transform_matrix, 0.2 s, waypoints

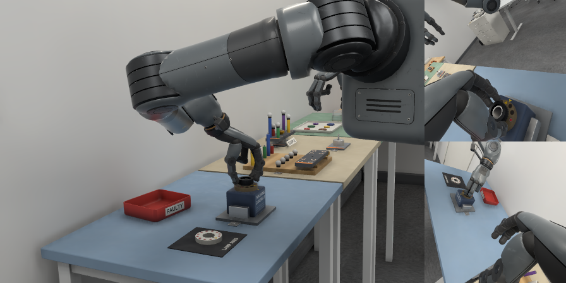R 431 -371 238, 0 2 -100, 60 80 2, 62, tips 17 8 124, 27 86 125, 6 86 125, -13 40 67. L 468 -23 99, -1 -1 -100, 32 95 -1, 37, tips 17 -21 123, 26 -75 125, 6 -74 124, -13 -42 58. Base. Camera -288 897 420, 67 -72 -19, -73 -68 -4
right matrix: -0.797 0.604 0.005 0.431 0.604 0.797 0.020 -0.371 0.009 0.019 -1.000 0.238; gripper: 0.062; thumb: 0.017 0.008 0.124; index: 0.027 0.086 0.125; middle: 0.006 0.086 0.125; ring: -0.013 0.040 0.067
left matrix: -0.948 0.320 -0.005 0.468 0.320 0.947 -0.013 -0.023 0.001 -0.014 -1.000 0.099; gripper: 0.037; thumb: 0.017 -0.021 0.123; index: 0.026 -0.075 0.125; middle: 0.006 -0.074 0.124; ring: -0.013 -0.042 0.058
base: 0.000 0.000 0.000

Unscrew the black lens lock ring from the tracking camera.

right matrix: -0.797 0.603 0.004 0.431 0.603 0.797 0.021 -0.372 0.010 0.020 -1.000 0.238; thumb: 0.017 0.007 0.124; ring: -0.013 0.040 0.066
left matrix: -0.718 0.696 -0.010 0.468 0.697 0.717 -0.009 -0.024 0.001 -0.014 -1.000 0.097; gripper: 0.046; thumb: 0.016 -0.015 0.123; index: 0.026 -0.078 0.125; middle: 0.006 -0.079 0.124; ring: -0.013 -0.041 0.063
